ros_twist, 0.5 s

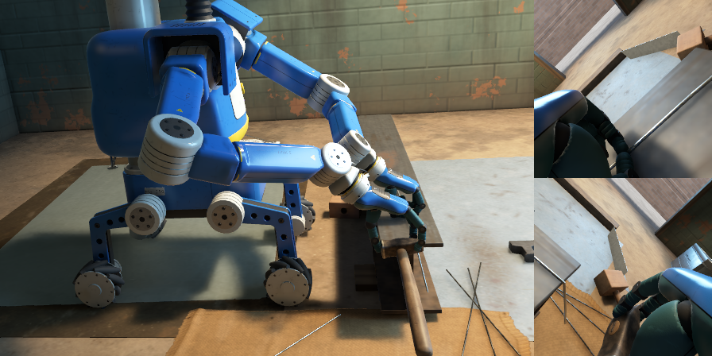R 492 -375 241, 14 -1 -99, 99 -6 14, 56, tips 13 12 124, 25 77 125, -1 89 126. L 544 -147 194, 14 0 -99, -99 0 -14, 0, tips 18 -38 104, 19 -51 107, 6 -44 66. Base. Camera 379 -1467 784, -12 94 -33, 99 10 -8

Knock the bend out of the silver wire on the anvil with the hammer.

right_twist: {linear: {x: 0.000, y: 0.000, z: 0.000}, angular: {x: 0.00, y: 0.00, z: 0.00}}
right_gripper: {position: 0.041}
right_thumb: {thumb_x: 0.000, thumb_y: 0.000, thumb_z: 0.000}
right_index: {index_x: 0.000, index_y: 0.000, index_z: 0.000}
right_middle: {middle_x: 0.000, middle_y: 0.000, middle_z: 0.000}
left_twist: {linear: {x: -0.001, y: -0.001, z: 0.036}, angular: {x: 0.00, y: -0.05, z: 0.00}}
left_gripper: {position: 0.000}
left_thumb: {thumb_x: -0.001, thumb_y: -0.003, thumb_z: 0.001}
left_index: {index_x: 0.000, index_y: 0.003, index_z: -0.001}
left_middle: {middle_x: 0.000, middle_y: -0.002, middle_z: -0.003}
cmd_vel: {linear: {x: 0.000, y: 0.000}, angular: {z: 0.000}}
